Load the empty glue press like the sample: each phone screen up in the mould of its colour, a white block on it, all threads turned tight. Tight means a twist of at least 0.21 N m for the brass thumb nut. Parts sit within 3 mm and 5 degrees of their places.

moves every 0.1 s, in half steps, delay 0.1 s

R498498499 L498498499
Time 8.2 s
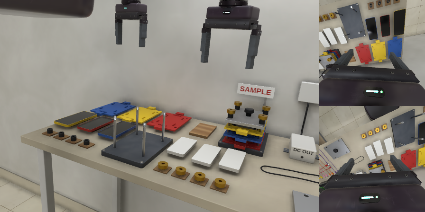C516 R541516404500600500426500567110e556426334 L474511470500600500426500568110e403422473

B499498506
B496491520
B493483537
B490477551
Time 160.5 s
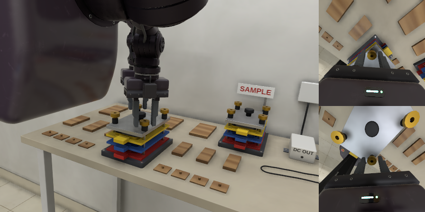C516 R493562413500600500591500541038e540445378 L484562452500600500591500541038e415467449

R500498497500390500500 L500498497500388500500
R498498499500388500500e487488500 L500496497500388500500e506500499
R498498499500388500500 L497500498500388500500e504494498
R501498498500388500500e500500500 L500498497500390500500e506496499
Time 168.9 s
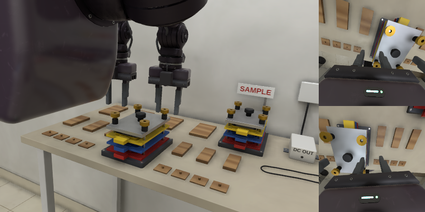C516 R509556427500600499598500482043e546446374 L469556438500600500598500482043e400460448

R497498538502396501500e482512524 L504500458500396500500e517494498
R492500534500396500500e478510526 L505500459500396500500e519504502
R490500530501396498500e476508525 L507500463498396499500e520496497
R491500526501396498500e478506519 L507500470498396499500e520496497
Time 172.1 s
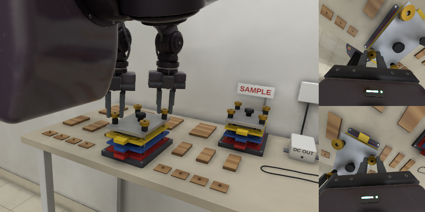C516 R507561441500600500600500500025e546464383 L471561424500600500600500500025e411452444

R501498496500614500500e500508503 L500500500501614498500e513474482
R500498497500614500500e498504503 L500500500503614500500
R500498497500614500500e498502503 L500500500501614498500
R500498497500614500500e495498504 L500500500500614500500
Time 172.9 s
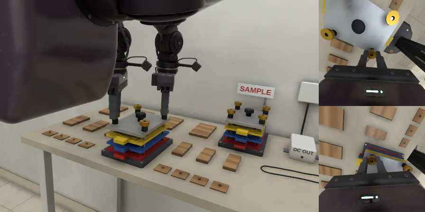C516 R507561441500600500481500402025e547466383 L470561424500600500481500402025e416440436

R500498497500614500500e499502502 L501500498500614500500e500506503
R500498497500614500500e498500503 L501500498500614500500e503502500
R500498497500614500500e499502502 L501500498501612498500e500504503
R500498497500614500500e499500502 L500500497501612498500
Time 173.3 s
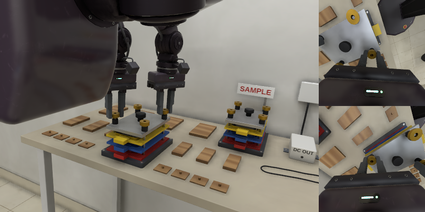C516 R507561441500600500412500452025e546466383 L471561424500600500412500452025e416440436

R500498497500614500500 L500500497500614500500
R500498497500606500500e503518502 L500500497500606500500
R501498496500564500500 L500500497500566500500
R501498496500522500500
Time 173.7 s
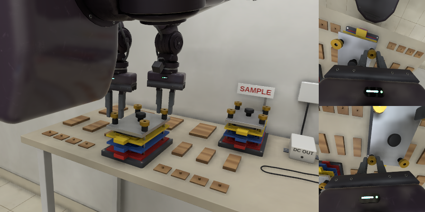C516 R507561441500600500405500530025e547468383 L471561424500600500404500529025e418437433

hold
hold
R500498497500496500513 L500500497500498500513
R500498497500494500500 L500500497500496500500
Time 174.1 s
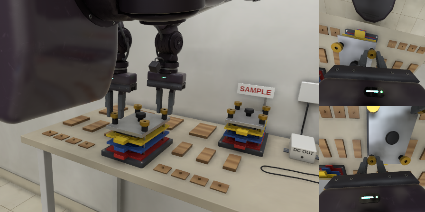C516 R507561441500600500406500534025e547468383 L471561424500600500406500533025e418436433

R500498497500492500500 L500500497500494500500
R500498497500484500500 L500498497500484500500
R500498497500446500500 L498498499501446498500
R500498497500408500500e492480501 L498500499501408498500
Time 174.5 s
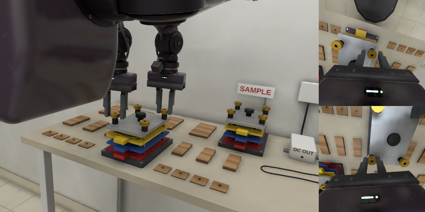C516 R507561441500600500402500521026e547468383 L471561424500600500402500521038e418437433

R500498497500390500500 L500500497500392500500
R500500497500386500500e485474504 L500498497500388500500
R498500499500388500500 L498498499500386500500
R498498499500388500500e483472502 L498500499500388500500
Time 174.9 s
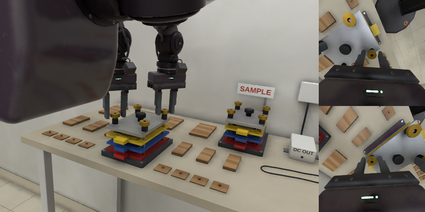C516 R507561440500600500419500442038e545463383 L471561424500600500419500442038e415442438

R498498499500388500500 L500500500500388500500
R500498497500388500500e479472502 L500500497500388500500e492524514
R500498497500388500500 L500500497500388500500
R500498497502388501500 L500498497500388500500
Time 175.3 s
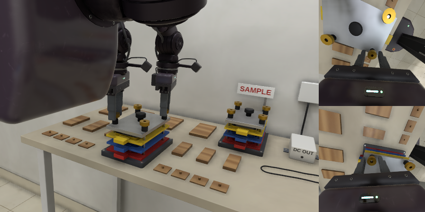C516 R507561440500600500492500400038e541456383 L471561424500600500492500400038e412448442

R498498499502388501500e489488502 L498498499500386500500
R498500499500388500500e496502505 L498500499500386500500
R500500497501386498500 L500500497500388500500
R500500497500388500500e496500502 L500500497502388501500e498522509
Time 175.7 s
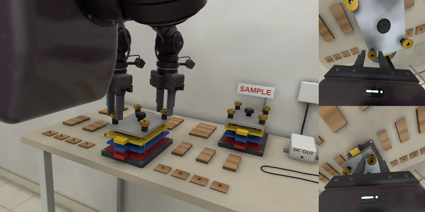C516 R507561441500600500571500430038e539453383 L471561424500600500572500430038e410454445

R500498497500388500500e499508504 L500500497502388501500
R500498497500388500500e500506503 L501498498500388500500
R498498499500388500500e498502503 L501498498500388500500
R498500499500386500500e500506503 L497500498500388500500
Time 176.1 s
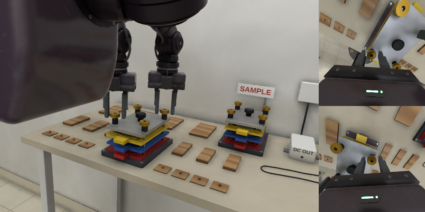C516 R507561440500600500600500509038e539452383 L471561424500600500600500510038e409459447

R500500497500386500500e500504503 L498500499500386500500
R500498497500388500500e498502503 L500500497500386500500
R501498498500388500500e499502502 L500500497500388500500e503500500
R500498497500388500500e500506503 L500498497500388500500
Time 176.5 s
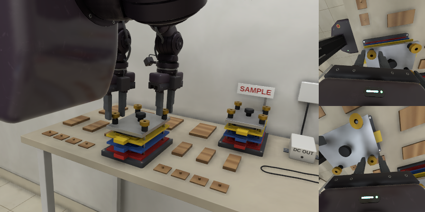C516 R507561440500600500556500583038e539452383 L471561424500600500556500583038e407464449

R500498497500388500500e498502503 L500498497500388500500e502508501
R500500497500388500500e498502503 L500500497500388500500e504496498
R498500499500388500500 L500500497500388500500
R500500497500396500462 L500498497500396500462e498512503
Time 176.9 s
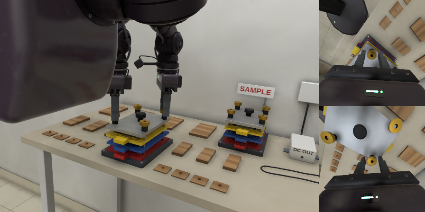C516 R507561440500600500473500596038e539452383 L471561424500600500473500596038e408463449

R500498497500438500500 L498498499500438500500
hold
R500498497500502500500 L500500497500502500500
R501498498500516500500 L498500499500516500500
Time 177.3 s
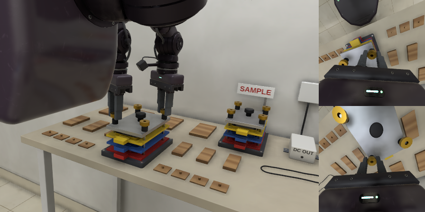C516 R507561440500600500439500579026e536449383 L471561424500600500439500580027e407465449

R501500498500556500500 L498500499500556500500
R501500498500596500500 L498500499500596500500e508480493
R502500497500612500500 L498500499502612501500
R502500497500616500500 L498500499502616501500
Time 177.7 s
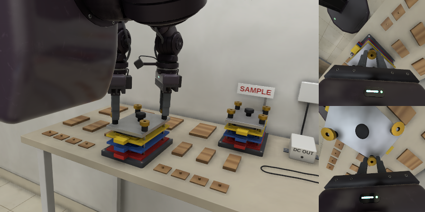C516 R507561441500600500487500599025e539453383 L471561424500600500486500599025e408462449

R502500497500616500500 L498500499500616500500e510478490
R501500496500616500500 L498500499502616501500
R501500496500616500500 L498500499503616500500
R501500496500616500500 L498500499501616498500e508476489
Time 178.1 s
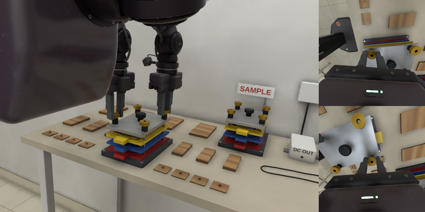C516 R507561441500600500569500572025e543460384 L471561424500600500569500572025e409457447

R501500496500616500500 L498500499500616500500
R501500496500614500500 L498500499502616501500
R501500496500614500500e502508501 L500500500501616498500e514478485
R499500494500616500500 L500500500501616498500
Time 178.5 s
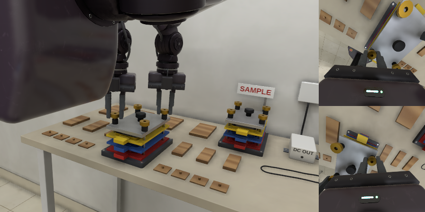C516 R507561441500600500600500492025e547467383 L471561424500600500600500491025e411452444

R499500494500616500500e500500500 L500500500501616498500
R499500494500614500500e496496502 L500500500500616500500
R499500494500614500500e496498502 L500500500501616498500e517472480
R499500494500616500500e499504502 L500500500501614498500
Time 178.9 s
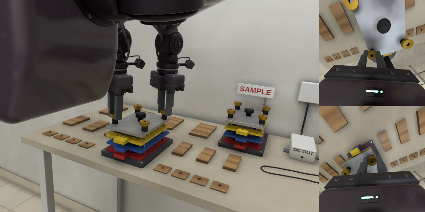C516 R507561441500600500556500417025e546466383 L471561424500600500555500417025e414446441

R498500496500616500500e499504502 L500500500500614500500
R498500496500616500500e499500502 L500500500500616500500e510490490
R498500496500614500500e499502502 L500500500500616500500e507498498
R498500496500614500500e499502502 L500500500501616498500e502506504
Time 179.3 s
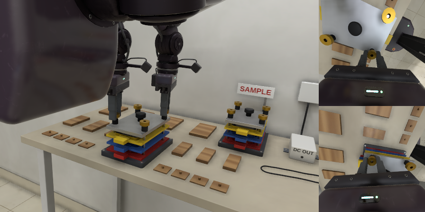C516 R507561441500600500470500405025e546466383 L471561424500600500470500405025e416441437

R498500496500616500500e499502502 L501500498501616498500
R500500497500616500500e497498500 L501500498500614500500e503504502
R500500497500614500500 L500500497500614500500
R500500497500614500500e499504502 L500500497501616498500
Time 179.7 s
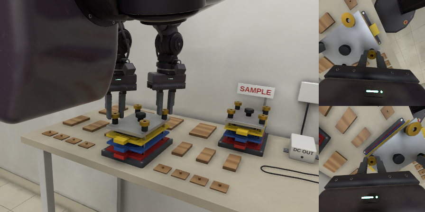C516 R507561440500600500407500463025e546466383 L471561424500600500407500463025e416441437

R500500497500616500500e499502502 L500500497501616498500
R500500497500608500513 L500500497500608500513
R501500498500566500500 L498500499500566500500
R501500498500522500500 L498500499500522500500
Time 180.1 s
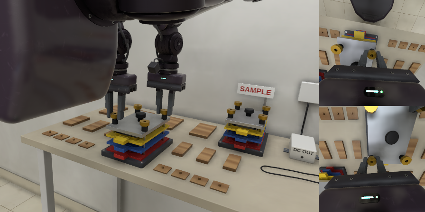C516 R507561440500600500409500542025e547469383 L471561424500600500410500543025e419436432

hold
hold
hold
L500498497
hold
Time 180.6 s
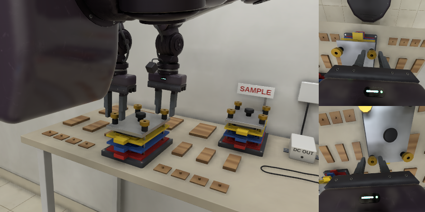C516 R507562440500600500411500546038e548469383 L471562424500600500411500546038e420436432

hold
hold
R498498499501454498500e493486502 L500500497500454500500
R498498499501408498500 L500500497500408500500
R498498496500394500500e489476502 L498498499501394498500
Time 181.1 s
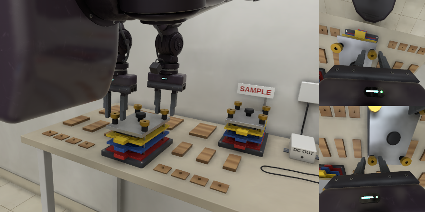C516 R507561441500600500403500523038e547468383 L471562424500600500403500523038e419437433

R497498498500392500500 L498498499501392498500
R498498499500392500500e485474504 L498498499500392500500
R500500497500392500500 L500500500500392500500
R500498497500392500500e479472504 L500500497500392500500
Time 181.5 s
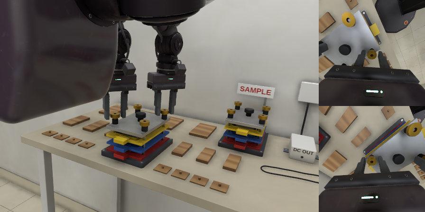C516 R507561441500600500418500443038e545462383 L471561424500600500418500443038e415442438

R500498497500392500500 L500500497500392500500
R498498499500394500500 L498498499500392500500
R500500497500394500500e478474503 L498498499500392500500e492524514
R500498497500392500500e483482502 L500500497500394500500
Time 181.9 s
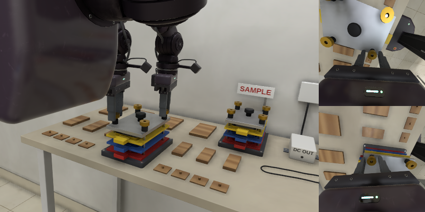C516 R507562440500600500486500401038e541456384 L471561424500600500487500401038e412449442

R500498497500392500500 L500500497500394500500
R500500497500392500500e498502503 L500498497500392500500
R500498500502392501500 L500498497500392500500
R501498498500394500500e499502502 L498500499500392500500e496522509
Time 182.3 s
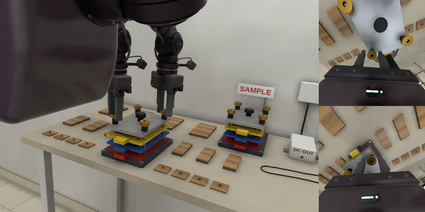C516 R507562440500600500565500424038e539453384 L471561424500600500565500424038e410454445

R500498497501394498500e503508502 L498500499502392501500
R498498499500392500500e499502502 L500498497500394500500
R500498497500392500500e499502502 L500498497500392500500
R498498499500392500500e502506501 L500500497500392500500
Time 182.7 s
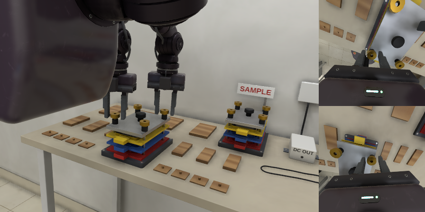C516 R507561440500600500600500496038e539453384 L471561424500600500600500496038e409459447

R500500497500392500500e498502503 L500500497500392500500
R500500497500394500500e496498502 L498500499500394500500
R500498497500392500500e498502503 L500498497500392500500e499516504
R498498499500392500500e499504502 L498498499500392500500e504498498
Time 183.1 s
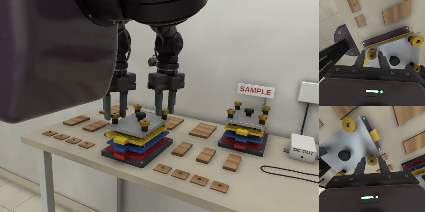C516 R507562440500600500570500571038e539452384 L471562424500600500570500572038e407464449

R498498499500392500500e498504503 L501498498500392500500
R500498497500392500500e498504503 L500500497500392500500e502508501
R500498497500392500500e495498504 L500500497500392500500e504496498
R500500497500392500500 L500498497500394500500
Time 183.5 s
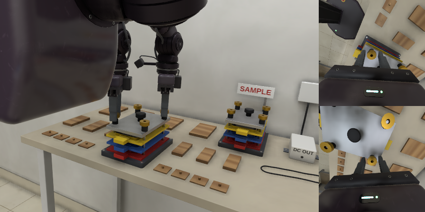C516 R507561440500600500494500600038e539452383 L471562424500600500493500600038e407464449

R500500497500402500462 L500498497500402500462e496512505
R498498499500442500500 L498500499500440500500
L498500499500484500500
R501500498500504500500 L500498497500504500500
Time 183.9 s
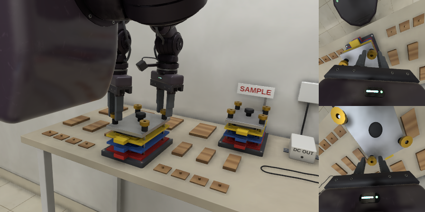C516 R507561440500600500441500580035e536449383 L471562424500600500441500580028e407465449

R502500497500516500500 L498498499500516500500
R501500498500554500500 L498498499500554500500
R501500498500596500500 L498498499500594500500e505480494
R502500497500614500500 L498498499502614501500
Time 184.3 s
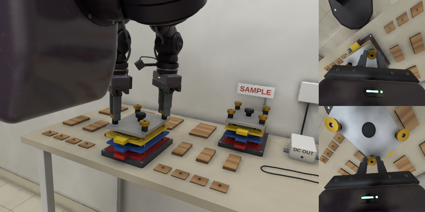C516 R507561441500600500467500594027e537450384 L471562424500600500467500594027e407465449

R502500497500616500500 L498498499502618501500
R502500497500616500500 L498498499500616500500e510476490
R501500496500616500500 L498498499500616500500
R501500496500616500500 L498498499502616501500
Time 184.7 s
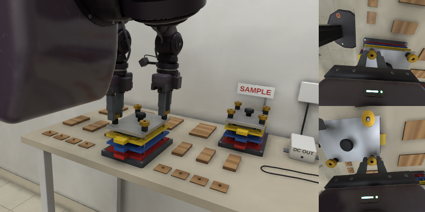C516 R507561441500600500553500585027e542458384 L471562424500600500552500585027e409459447

R501500496500616500500 L498498499503618500500e511474488
R501500496500614500500 L498498499501616498500
R501500496500614500500 L498498499500614500500e510474487
R499500494500616500500e503516502 L500498500502616501500
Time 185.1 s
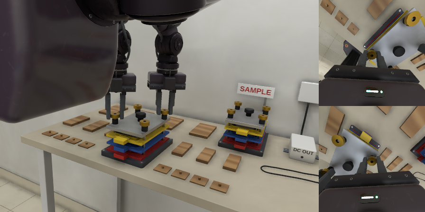C516 R507562441500600500599500512027e546465383 L471562424500600500599500512027e410454445

R499500494500616500500e498504503 L500498500503616500500
R499500494499616502500e498504503 L500498500501616498500
R499500494499616502500e498506503 L500498500500616500500
R499500494500614500500e495500504 L500498500500616500500
